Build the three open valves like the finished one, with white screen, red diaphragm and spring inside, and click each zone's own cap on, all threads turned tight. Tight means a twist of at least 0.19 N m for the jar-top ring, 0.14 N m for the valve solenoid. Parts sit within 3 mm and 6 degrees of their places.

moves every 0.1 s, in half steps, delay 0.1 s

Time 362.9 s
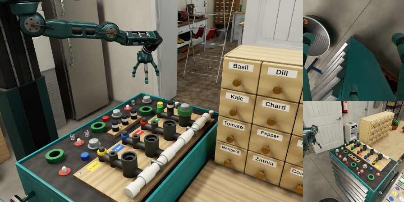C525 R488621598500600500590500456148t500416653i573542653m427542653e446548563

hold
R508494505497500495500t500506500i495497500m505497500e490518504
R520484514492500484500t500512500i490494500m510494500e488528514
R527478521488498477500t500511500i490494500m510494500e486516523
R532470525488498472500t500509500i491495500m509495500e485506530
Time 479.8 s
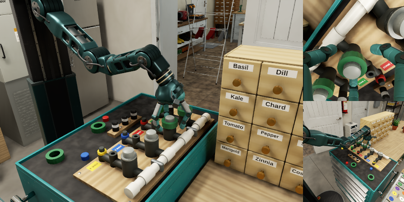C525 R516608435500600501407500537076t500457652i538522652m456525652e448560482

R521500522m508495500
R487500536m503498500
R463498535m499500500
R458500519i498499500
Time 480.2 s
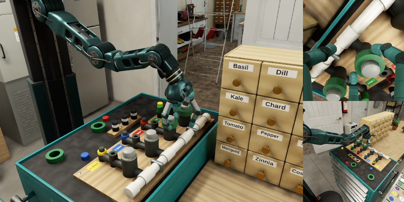C525 R521608438500600499407501537072t500456652i540523652m464521653e451559484

R467500499i495497500m498501500
R480500491
R493502493i499499500
hold
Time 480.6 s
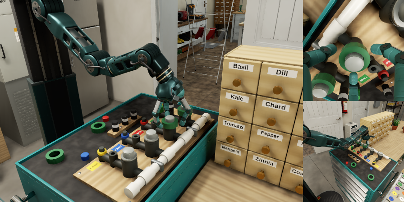C525 R514607440501600500407501537071t500456652i538522652m462522653e446566485

hold
R512500512
R522500524
R510500539
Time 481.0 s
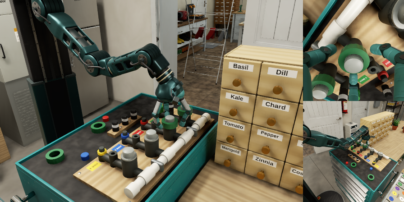C525 R515608440500600500407500537071t500456652i538522652m462522653e447566485

R490500548
R474500537
R469500510i493496499
R474500473i497498500
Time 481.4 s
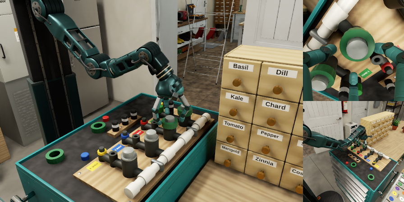C525 R513608447501600500407501537073t500456652i540523653m462522653e445571490

R483500449i499500500
R476502437t500502500
R466502441t500506500
R478500452t500507500
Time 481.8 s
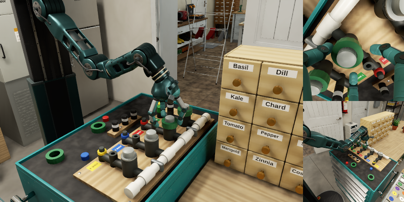C525 R510608440501600500407501536075t500450653i538522652m462522653e443570486

R505498469t500507500
R536496494t500502500
R555500513t500499500
R567500510
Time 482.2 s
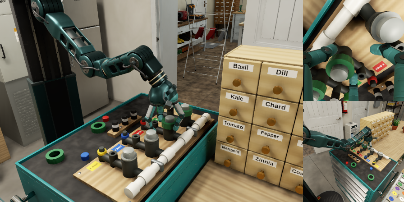C525 R509608433500600500407500537073t500457653i538522652m459524653e444565481

R564500498m507496499
R544500506m508496499
R519500524m508496499
R486500534m502499500
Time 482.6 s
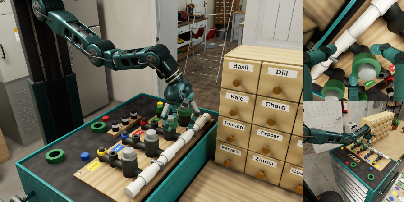C525 R521608435500600500407500537072t500456653i538522652m461523652e452555481

R464498541i501500500m499500500
R460500553
R470500558i495497500
R472500538i493496500
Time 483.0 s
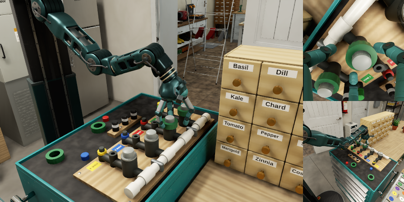C525 R516608443501600499407501537075t500456653i544525653m463522652e447567487

R470502509i493496499
R474502473i497498500
R482502448i501500500
R476500437
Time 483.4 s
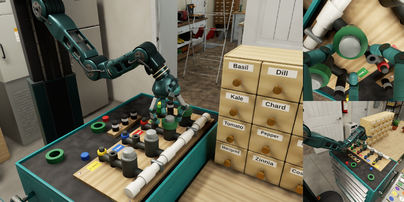C525 R511608446501600500407501537072t500454653i537521652m462522652e444572489

R464500438t500505499
R477500451t500508499
R504500467t500508499
R535498493t500502500
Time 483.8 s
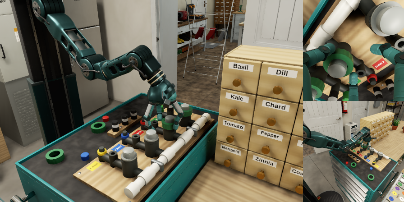C525 R507608434500600500407500537072t500455652i538522653m462522652e442568483

R551500518t500499500
R541498533m502499500
R521498534m505497500
R502504522
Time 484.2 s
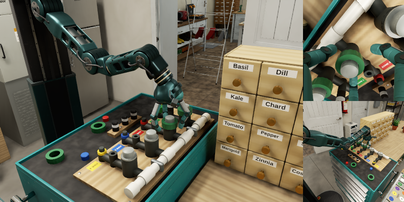C525 R513607436500600500407500537074t500456652i538522653m459524652e447564483

Rm501499500
hold
hold
R500502500501456502500t500502500i497499500m502499500
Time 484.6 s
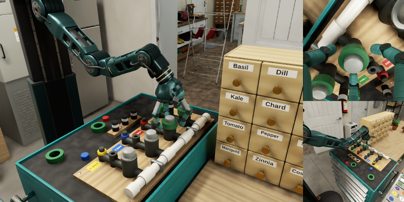C525 R514608439500600500407500537072t500456652i538522653m462522652e446566485

R503504501501410502500t500505500i496497500m504498500
R502502499500392500500
R501500497501398497500t500505500i495497500m504497500
R499498498501436497500t500505500i495497500m504497500
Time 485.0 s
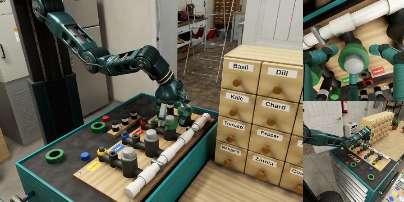C525 R514608440499600500401499486065t500460652i535520653m465520653e447560479

Rm504497500
R501500502500496500500t500504500i495497500m504497500
Rt500499500i499500500m504497500
R500500500t500501500i498499500m501499500
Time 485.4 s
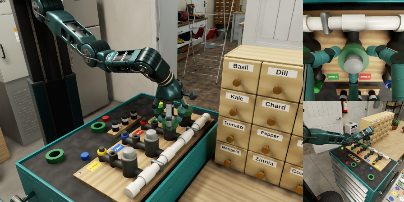C525 R514608439500600500409500459056t500464652i532518653m469518653e448554476

R500500500500506500500t500508498i488493496m511494496
R500502500500532500500t500517495i479488492m520488492
R500502500500560500500t500522492i473484487m527485487
R500500500500576500500
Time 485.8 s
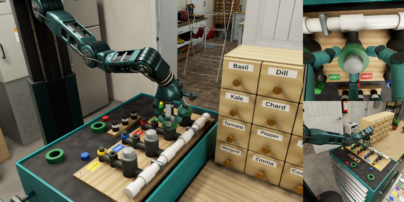C525 R514608439500600500406500467052t500466652i530517652m470517652e448556477

R500500500500578500500
R500500500500578500500
R502500499500574500500i475486489m525486489
R500500500500552500500
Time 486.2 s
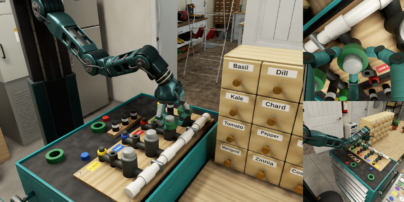C525 R514608439500600500402500520051t500466652i529517652m471517652e446565483

hold
hold
hold
hold
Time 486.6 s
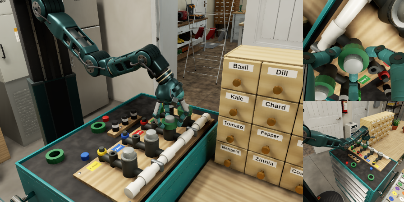C525 R514608439500600500408500539051t500466652i529517652m471517652e446566485

R500500500500508500500t500516495i481489492m519489492
Rt500505498i493496498m507496498
Rt500499500i501500500m499500500
Rt500499500i501501500
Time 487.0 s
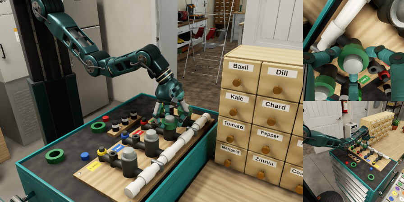C525 R514608439500600500409500540052t500465652i529517652m471517652e446566485

R503498501t500499500i502501500m499501500
R503494501t500498500i502501500m499501500
R500476500t500495500i506503500m495503500
R496456500t500493500i509505500m492505500
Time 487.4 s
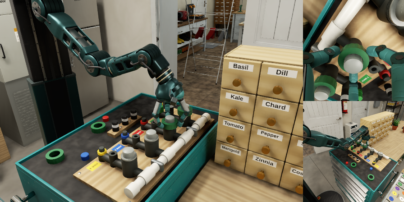C525 R514608439500600500409500542057t500463652i532518652m468518652e446566485

R482442504501496502500t500494500i507504500m493504500
R462436511501490502500i503502500m496502500
R435446521500486500500
R410466529500486500500
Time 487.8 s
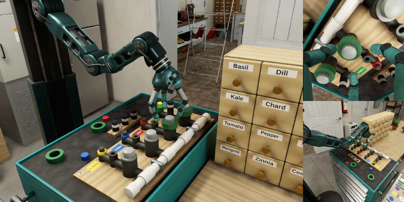C525 R510596440500600500408500539073t500456652i539522652m461522652e446566484

R398486532501486502500
R394498534501484502500
R394508534501484502500
R396516533502486503500
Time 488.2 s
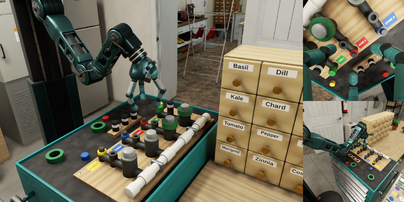C525 R490592447501600499404501529073t500456652i539522652m461522652e435577486

R398524532502486503500
R399530531501486502500
R399536531501486502500
R402544532501486502500
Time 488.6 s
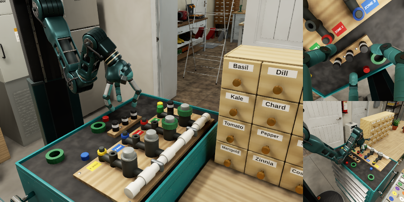C525 R468596453501600499402501519073t500456652i539522652m461522652e422587491

R408554530503486501500
R418562527503486501500
R439566519501486502500
R462564511501486502500
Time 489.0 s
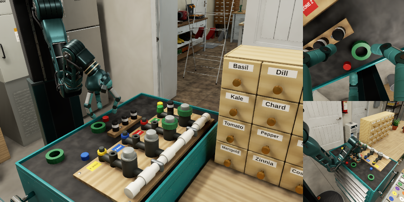C525 R448607460501600500400501509073t500456652i539522652m461522652e407596501

R484540505
R497516502
hold
hold
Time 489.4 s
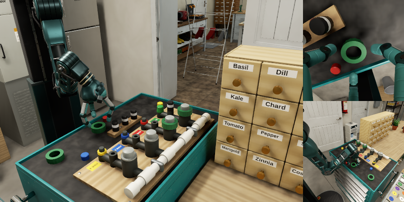C525 R443616461500600500400500503073t500456652i539522652m461522652e401599507

R500522500t500502500i498499500m502499500
R500542500498498501500t500505500i496498500m504498500
R500540500i496498500
R500524500500500500500t500505500i496498500m504498500
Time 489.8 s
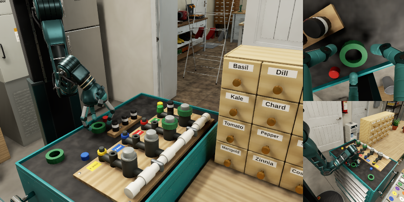C525 R443620461500600500400500502070t500457652i537522652m463522652e400600510

R500512500t500505500i496498500m504498500
Rt500505500i496498500m504498500
Rt500505500i496497500m504498500
R500498500t500505500i496498500m504498500
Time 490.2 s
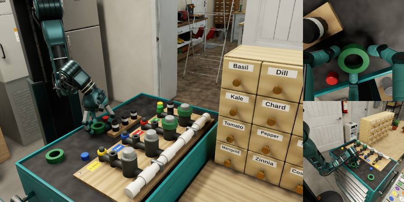C525 R443624461500600500400500502058t500464652i533519652m467519652e399600511

R500494500t500501500i496497500m504498500
R500484500t500505499i493496498m507496498
R500460500t500511496i486492495m514492495
R503436498t500516494i480489492m520489492
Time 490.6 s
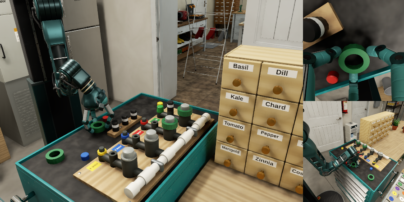C525 R443622461500600500400500502054t500466653i531518653m469518653e400600511

R520432483500496500500
R540440466500492500500t500514495
R559450450500490500500
R571460440500490500500
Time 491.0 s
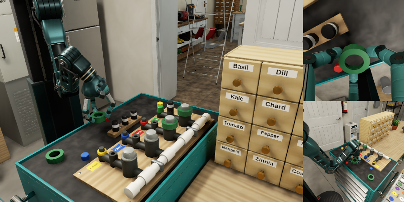C525 R447609458500600500400500500052t500468652i530517652m470517652e406596500

R580466435500488500500
R580470435500488500500
R580472435500490500500
R580476432499490498500
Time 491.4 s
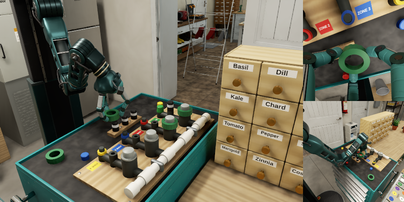C525 R464601444499600500400499491052t500468652i530517652m470517652e419585485

R582480431499490498500
R580482432499490498500
R579486433499490498500
R579490433499490498500
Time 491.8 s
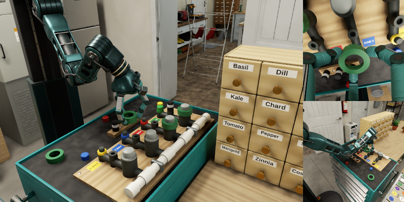C525 R481597430499600501401499484052t500468652i530517652m470517652e430570474

R568500442496492498500
R555508455496492498500
R535510469499494498500
R515504486499496498500
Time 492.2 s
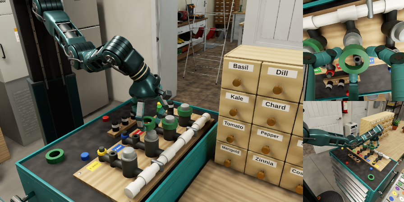C525 R496596418499600501403499477052t500468652i530517652m470517652e439550465

hold
hold
R500502500
R502508499
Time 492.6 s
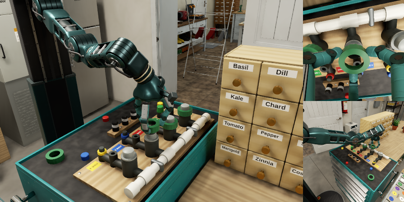C525 R498597416499600500403500476052t500468652i530517652m470517652e440546464

R503516501498500501500
R503526501
R500532500
R499530498
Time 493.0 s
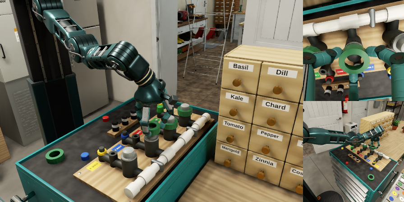C525 R498600416499600500403499476052t500468652i530517652m470517652e441546464

R499526498
R500520500
R500514500500506500500
R500508500500534500500
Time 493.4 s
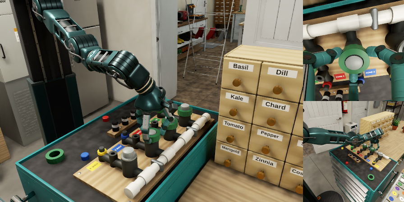C525 R498606416499600500403499476052t500468652i530517652m470517652e441546464

R499502498500566500500
R499502498500586500500
R499502498500598500500
R499502498497586499500
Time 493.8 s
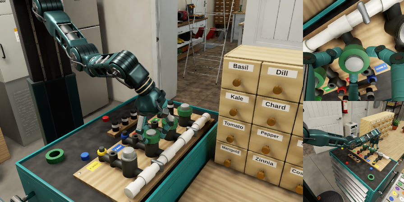C525 R498607416499600501401499517052t500468652i530517652m470517652e439557469

R500500500497546499500
R500500500500514500500
hold
hold
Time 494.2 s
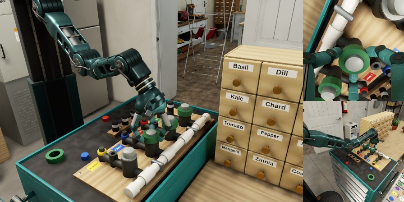C525 R498607416500600500415500553052t500468652i530517652m470517652e440562473

Rt500507498i489494497m511494497
R500500500500502500500t500501500i499499500m501499500
Rt500499500i501500500m499500500
R498502501t500499500i501501500m499501500
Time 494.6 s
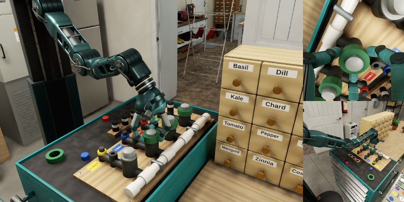C525 R498606416500600500416499554054t500467652i531518653m469518652e440562473

R485506509t500498500i501501500m499501500
R469508514500498500500t500498500i502501500m498501500
R457506498500498500500t500493500i506504500m494504500
R451508478t500497499
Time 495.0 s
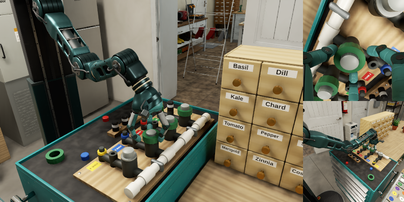C525 R495607417501600499415501553064t500456653i533519653m467519652e438565475

R469508468t500500499
R499502468t500503499
R533498485t500502500
R555500502
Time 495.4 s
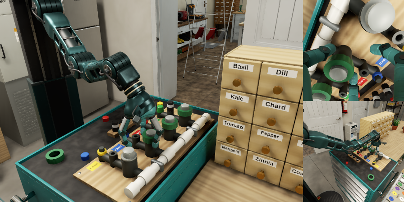C525 R491608411500600500415500553073t500454652i538522652m461523653e435564472

R569498498
R565500488m507496500
R547500497m508495499
R525500518m508496499
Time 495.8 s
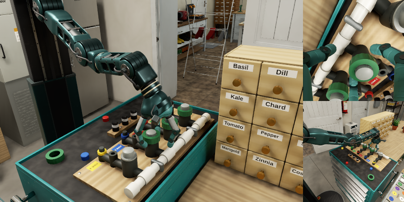C525 R504608411499600500415499553074t500455652i538522652m459523653e443551469

R493498535m502499500
R471498548m499501500
R469500561
R480500564
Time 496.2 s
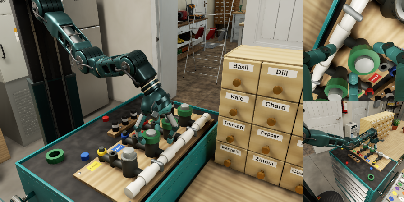C525 R501608418500600500415500553075t500455652i543525653m463521652e442559474

R479500543i493496499
R472502512i493496499
R471502476i498499500
R474500453
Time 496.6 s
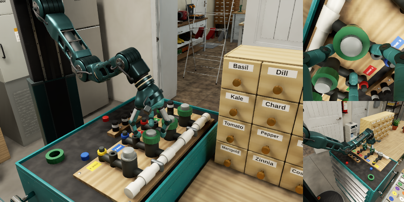C525 R496608425500600500415500553072t500455652i537521652m462522652e438570479

R464500445t500502500i501501500
R455500450t500506499
R469500458t500509499
R499498468t500508499
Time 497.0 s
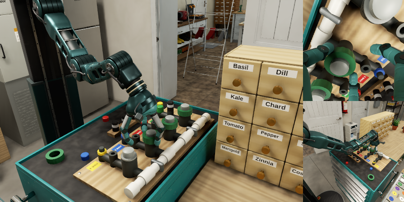C525 R490608414500600500415500553074t500452652i538522652m462522652e435567474

R535498488t500503500
R558500502t500499500
R569500498
R564500486m506496500
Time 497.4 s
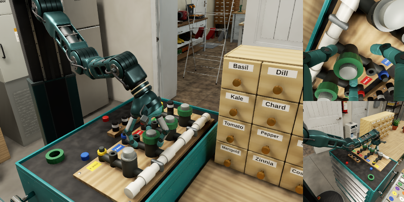C525 R497608412500600501415499553075t500457652i538522652m456525653e439559471

R546500498m508496500
R523500519m507496499
R494500536m502499500
R472498545m499500500
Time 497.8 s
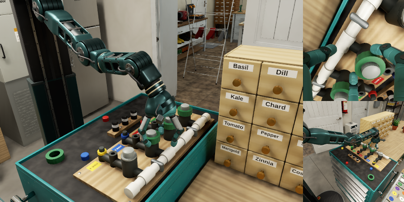C525 R505608413500600500415500553071t500456652i539523652m463521652e445551470

R470500558
R480500564i494497500
R479500543i493496500
R472500515i493496499
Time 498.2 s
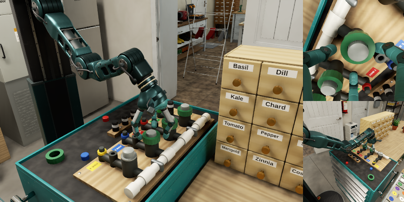C525 R499608424500600500415501553074t500456652i541524653m462522652e440566478

R470502478i497498499
R475502452i501500500
R463500443t500502500
R454500448t500505500
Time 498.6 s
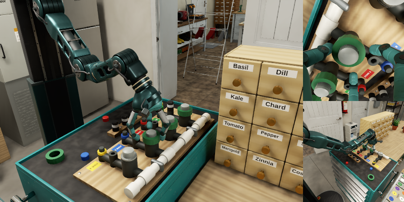C525 R495607419500600500415500553074t500451652i537521652m462522652e437568477

R469500458t500508500
R499500468t500508500
R535498488t500502500
R556500503t500499500
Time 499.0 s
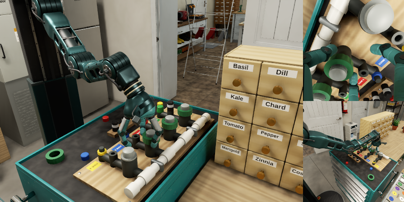C525 R491608411500600501415500553071t500458653i538522652m461522652e435563471

R569500498t500498500
R564500486m506496500
R546500498m508495499
R523500519m508496499
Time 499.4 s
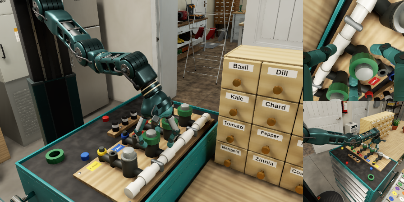C525 R503608411499600500415499553074t500456653i538522652m459524653e443551469

R494500536m502499500
R471498541m499501500
R460500527
R465500505i495497499
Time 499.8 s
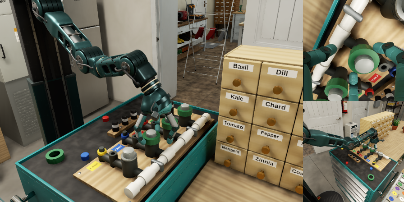C525 R501608417500600500415500553074t500456653i542524653m463522652e442559473

R480500494
hold
hold
R499500498
